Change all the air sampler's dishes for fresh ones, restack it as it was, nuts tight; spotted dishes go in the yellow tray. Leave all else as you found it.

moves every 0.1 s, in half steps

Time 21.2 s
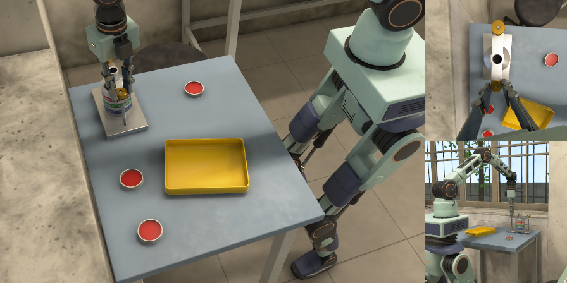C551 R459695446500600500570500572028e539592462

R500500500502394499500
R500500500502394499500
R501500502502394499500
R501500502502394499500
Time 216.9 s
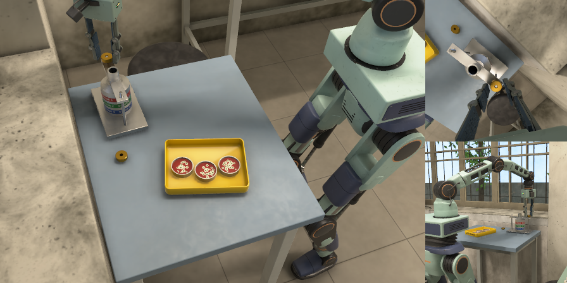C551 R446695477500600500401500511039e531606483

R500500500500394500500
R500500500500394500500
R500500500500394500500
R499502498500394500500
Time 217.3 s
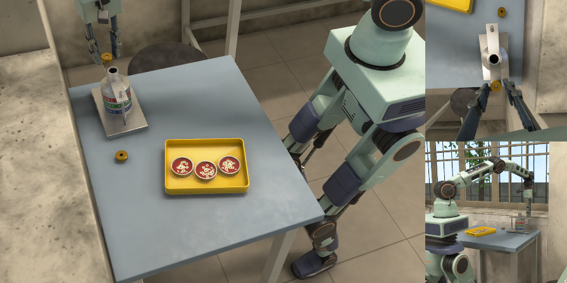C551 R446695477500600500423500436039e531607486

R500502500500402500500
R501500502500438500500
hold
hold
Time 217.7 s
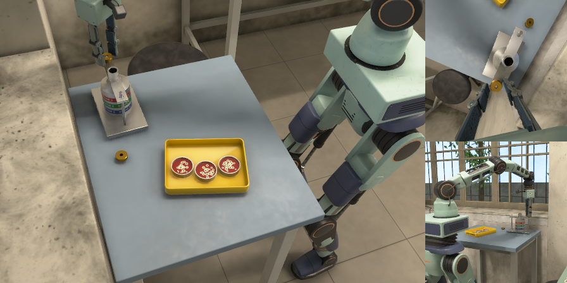C551 R446695477500600500452500412039e531608488

hold
R500500500500526500481
R500500500500554500500
R499500498500578500500
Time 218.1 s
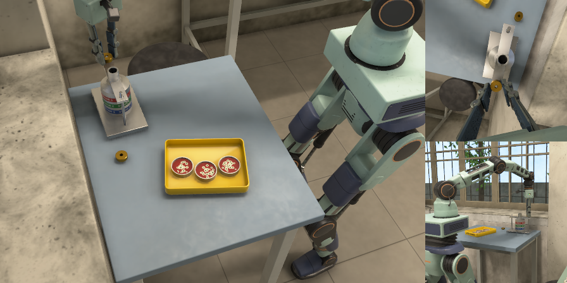C551 R446695477500600500430500428029e531607487

R499500498500596500500
R500500500500606500500
R500500500500606500500
R500500500500606500500
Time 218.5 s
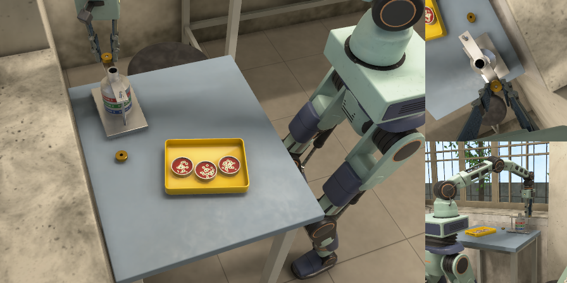C551 R446695477500600500400500499028e531606483

R500500500500604500500
R500500500500606500500
R500500500500608500500e501498492
R500500500498606501500
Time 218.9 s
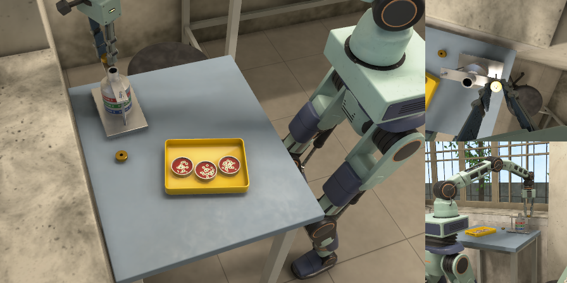C551 R446695477500600500430500571028e531606480

R500500500498606501500
R500500500500604500500
R500500500500606500500
R500500500500608500500
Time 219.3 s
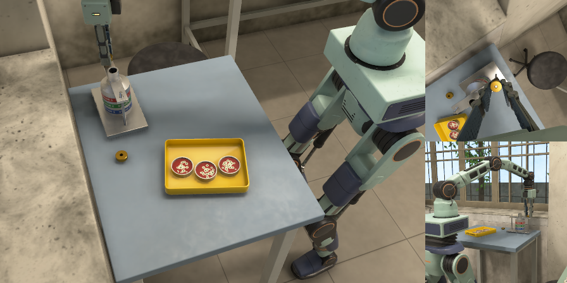C551 R446695477500600500503500600028e531605477

R500500500500604500500
R500500500500606500500
R500500500500606500500
R500500500498606501500
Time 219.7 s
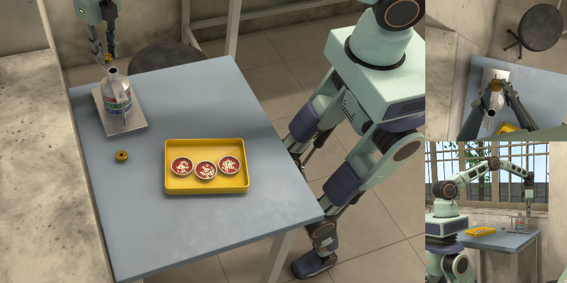C551 R446695477500600500574500567028e531605473

R500500500498604501500
R500500500498606501500
R500500500500608500500
R500500500500606500500
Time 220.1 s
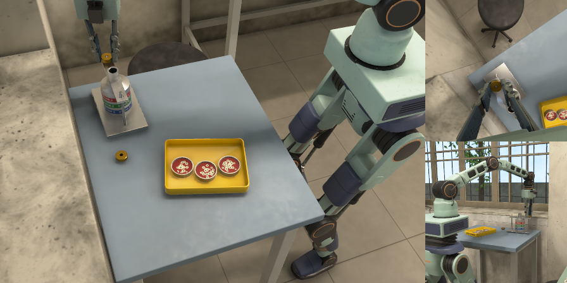C551 R446695477500600500600500494028e531605470

R500500500501606502500
R500500500501606502500
R500500500500604500500
R500500500500604500500
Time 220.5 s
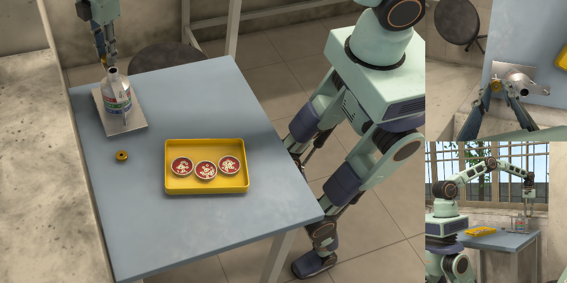C551 R446695477500600500565499424028e530606466

R500500500501598502500
R500500500501562502500
hold
hold
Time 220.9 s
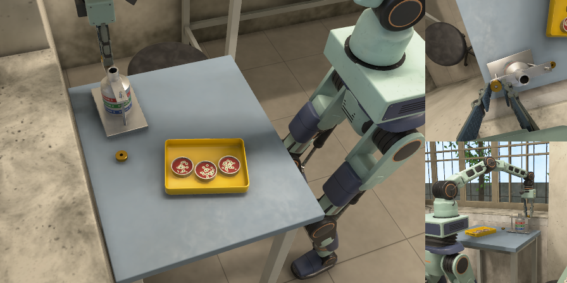C551 R446695477500600500533500406028e530607464

R500500500500500500500
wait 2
R500500500500474500511
R500500500500446500500
R500500500500422500500
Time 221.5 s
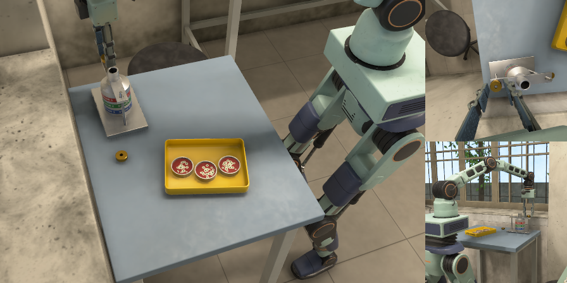C551 R446696477500600500557500418039e530606465

R498500501500404500500
R500500500500396500500
R500498500500394500500
R501498502501394502500
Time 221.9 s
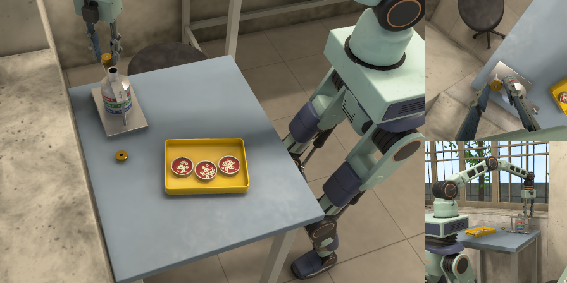C551 R446695477500600500598500482039e531606468

R500500500501394502500
R500500500502394499500
R500500500502394499500
R500502500500394500500
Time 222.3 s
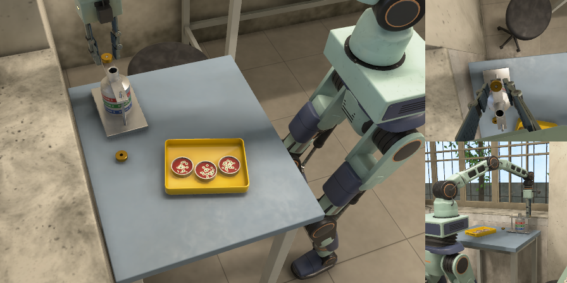C551 R446696477500600500581500558039e531605471

R500500500500396500500
R500500500502394499500
R500500500502394499500
R500500500500394500500
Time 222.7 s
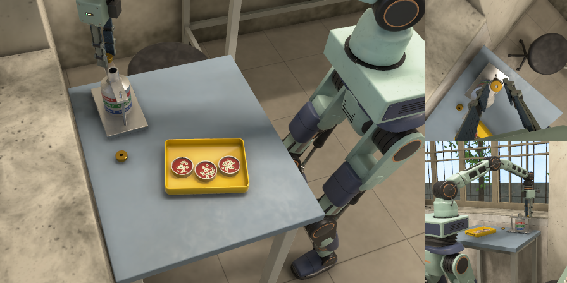C551 R446695477500600500514500599039e531605475

R501500502500396500500
R500500500500394500500
R500500500502394499500
R500500500502394499500
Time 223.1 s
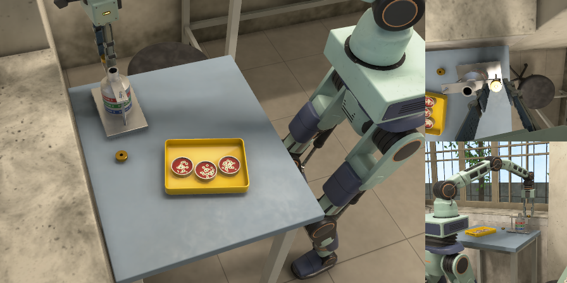C551 R446695477500600500439500579039e531605478

R500500500500394500500e498506525
R500500500500396500500
R501502502500396500500
R500500500500396500500
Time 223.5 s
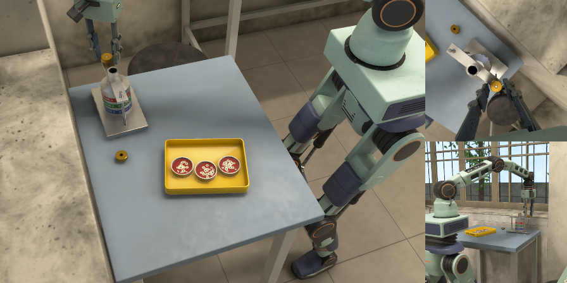C551 R446696477500600500401500511039e531606483

R500500500502394499500
R500500500502394499500
R500500500500394500500
R500500500500396500500
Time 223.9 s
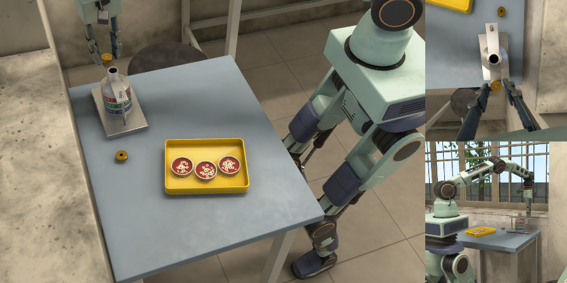C551 R446695477500600500417500444039e531607486

R500502500500402500500
R500502500500438500500
R500500500500478500500
hold
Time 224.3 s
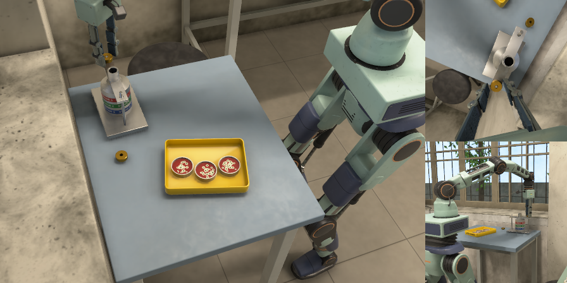C551 R446696477500600500452500412039e531608488

hold
R500500500500526500481
R500500500500554500500
R500498500500580500500
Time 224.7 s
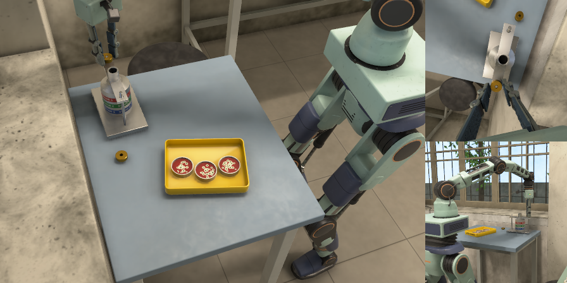C551 R446696477500600500430500428029e531608487

R500498500500598500500
R501498502500604500500
R500498500500604500500
R500498500500606500500
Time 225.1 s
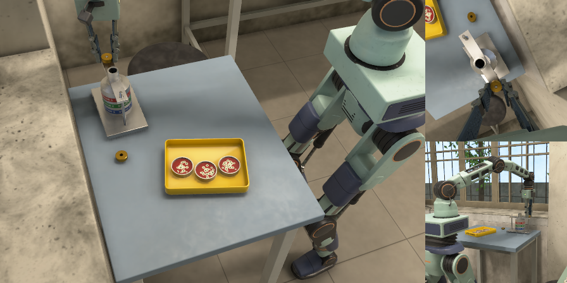C551 R446696477500600500400500499028e531607484

R500498500500608500500
R500498500500606500500
R500498500500606500500
R500498500500606500500
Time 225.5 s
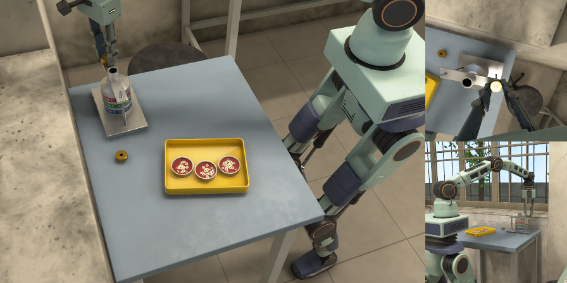C551 R446696477500600500430500571028e531606480

R500498500500606500500
R500498500500606500500
R500498500500606500500
R500498500500608500500
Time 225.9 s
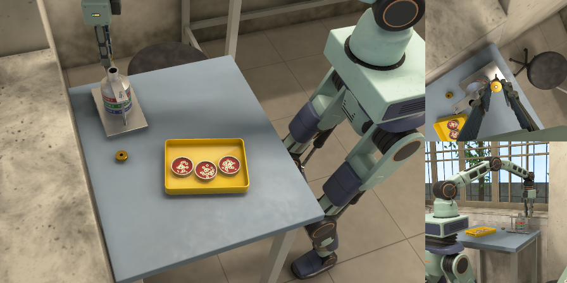C551 R446696477500600500503500600028e531605476

R500498500500606500500
R500498500500604500500
R500498500501606502500
R500498500501606502500
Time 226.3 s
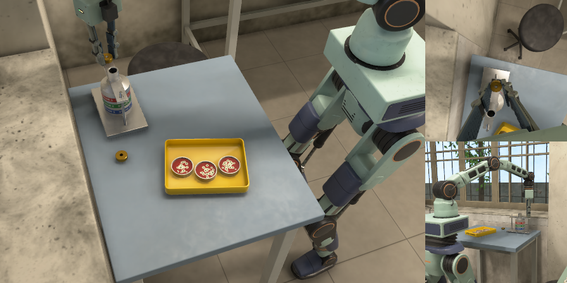C551 R446696477500600500573500568028e531605473

R500498500498606501500
R500498500498606501500e501498492
R500498500500606500500
R500498500501606502500
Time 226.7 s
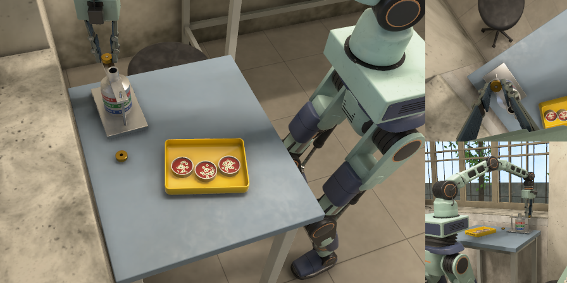C551 R446696477500600500600500494028e531606470

R500498500501606502500
R500498500500606500500
R500498500500606500500
R500498500500604500500
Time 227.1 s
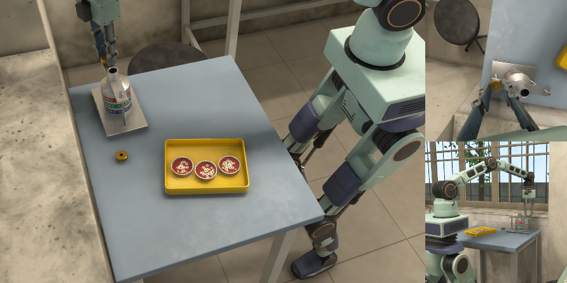C551 R446696477500600500565499424028e530606466

R500498500501598502500
R500498500501562502500
hold
hold
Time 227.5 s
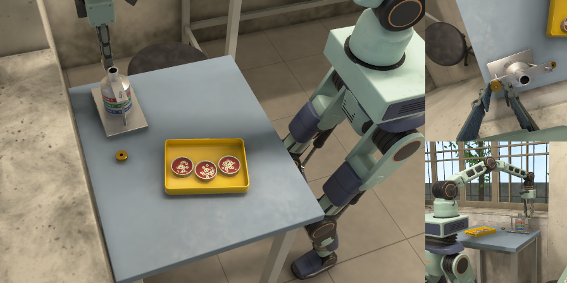C551 R446696477500600500533500406028e530607464

R500498500500500500500
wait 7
R500496500500474500511
R500496500500446500500
R501500502500422500500
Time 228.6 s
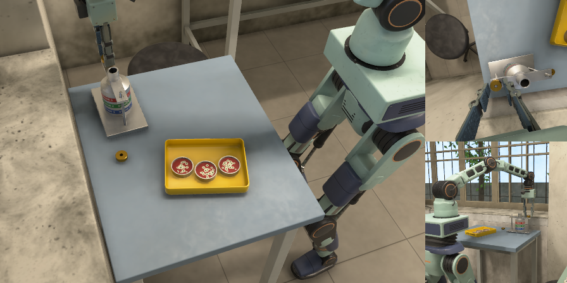C551 R446695477500600500545500411036e530607465

R500502500500402500500
R500500500500394500500
R500500500501394502500
R501500502501392502500
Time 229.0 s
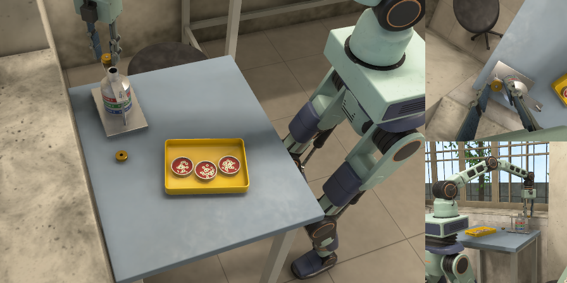C551 R446696477500600500596500474039e531605468

R500500500502392499500
R500500500502392499500
R500502500500394500500
R501500502500392500500
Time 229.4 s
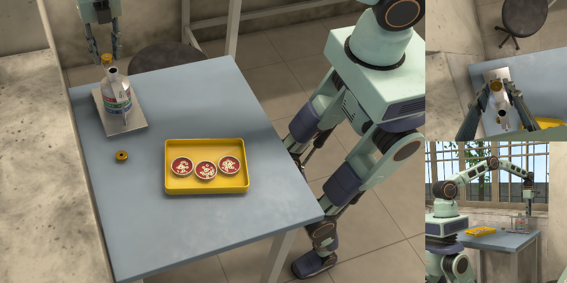C551 R446696477500600500585500552039e531605472

R500498500502392499500
R500500500502392499500
R500500500500394500500
R500500500500394500500
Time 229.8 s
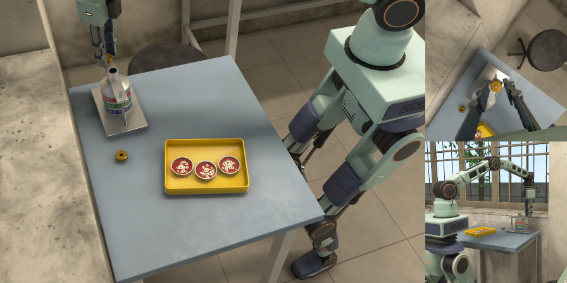C551 R446696477500600500520500598039e531604475

R500500500500394500500
R500500500502392499500
R500500500502392499500
R500500500500392500500
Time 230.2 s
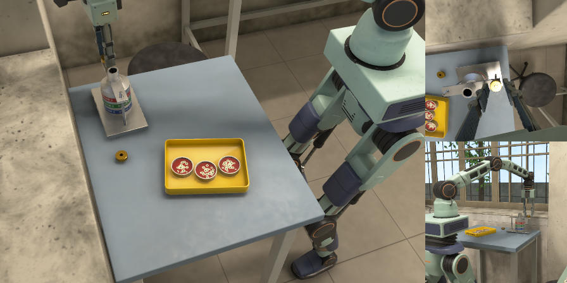C551 R446695477500600500443500582039e531605479

R500502500500392500500
R500500500502394499500
R500500500502394499500
R502500499500392500500e500506524
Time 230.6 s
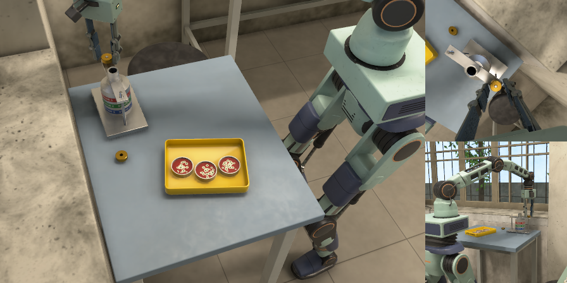C551 R446696477500600500401500515039e531606482

R500500500500400500500
R500500500500438500500
hold
R500500500500498500500
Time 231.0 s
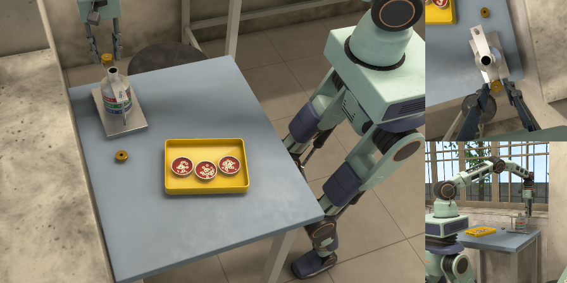C551 R446696477500600500406500467039e531607485

hold
R500500500500504500481
R502502499500526500500
R500500500500552500500
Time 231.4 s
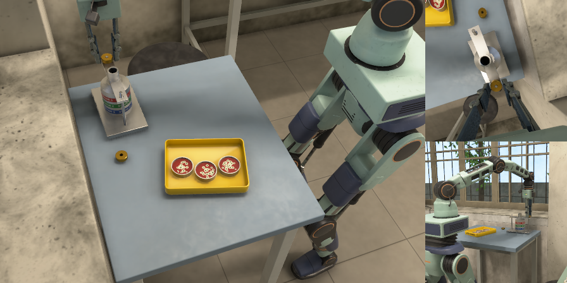C551 R446696477500600500403500475029e531607485

R500500500500578500500
R500500500500596500500
R500500500500606500500
R500500500500608500500
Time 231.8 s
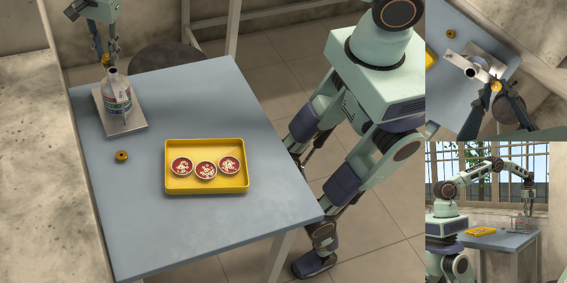C551 R446696477500600500409500542029e531606482

R500500500498606501500
R500500500498606501500
R500500500500606500500
R500500500500606500500
